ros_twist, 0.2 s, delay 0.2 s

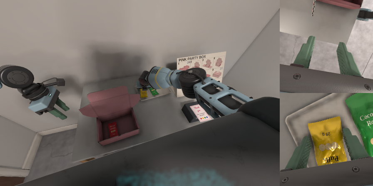R 667 -220 802, 39 -7 -92, -18 -98 0, 57. L 447 238 1010, -13 -20 -97, -99 0 13, 41. Base. Head -17 49. Camera 119 -23 1416, 63 -19 -75, -30 -96 0

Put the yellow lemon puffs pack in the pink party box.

right_twist: {linear: {x: 0.000, y: 0.000, z: 0.045}, angular: {x: 0.00, y: 0.00, z: 0.00}}
right_gripper: {position: 0.052}
left_twist: {linear: {x: 0.000, y: 0.000, z: 0.000}, angular: {x: 0.00, y: 0.00, z: 0.00}}
left_gripper: {position: 0.041}
cmd_vel: {linear: {x: 0.000, y: 0.000}, angular: {z: 0.00}}
head: {pan: 0.00, tilt: 0.00}
